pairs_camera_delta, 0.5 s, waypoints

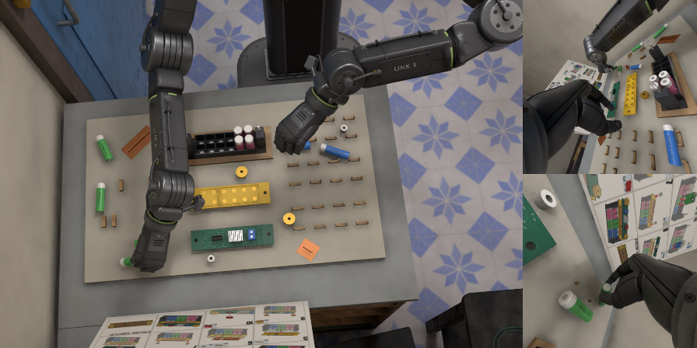R -242 176 1345, -50 31 81, 6 94 -32, 7, tips 13 26 104, 13 54 106, 5 37 60, -8 34 53, -18 33 48. L 57 -60 1309, -5 50 86, 80 -50 33, 11, tips 13 -23 105, 13 -56 106, 5 -37 62, -8 -34 55, -18 -33 50. Base. Camera 1364, -6 -32 -95

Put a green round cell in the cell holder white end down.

R: position x=+0 y=-1 z=-4 grip=-3 thumb thumb_x=+0 thumb_y=+2 thumb_z=-1 index index_x=+0 index_y=-3 index_z=-1 middle middle_x=+0 middle_y=+0 middle_z=+1 ring ring_x=+0 ring_y=+0 ring_z=+0 little little_x=+0 little_y=+0 little_z=+0 | L: position x=+0 y=+0 z=+0 grip=+1 thumb thumb_x=+0 thumb_y=+0 thumb_z=+0 index index_x=+0 index_y=+0 index_z=+0 middle middle_x=+0 middle_y=+0 middle_z=+0 ring ring_x=+0 ring_y=+0 ring_z=+0 little little_x=+0 little_y=+0 little_z=+0 | base forward=+0 left=+0 turn_left=+0.0
